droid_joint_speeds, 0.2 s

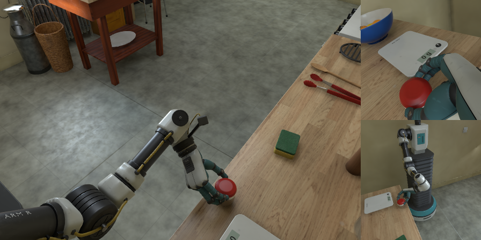R joints 37 3 68 120 110 -33, 532 -374 53, 37 -68 -63, -88 -48 1, 54, tips 17 11 125, 25 79 125, 7 81 125, -10 43 56, -22 41 51. Torso joints 433. Camera 152 -520 728, 55 43 -72, 62 -79 0

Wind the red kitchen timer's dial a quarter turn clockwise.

[0.00, 0.00, 0.03, -0.01, 0.01, -0.03, 0.60, -0.001, -0.086, 0.025, 0.010, 0.045, 0.007, 0.004, 0.044, 0.010, 0.000, 0.000, 0.000, 0.000, 0.000, 0.000, 0.000]
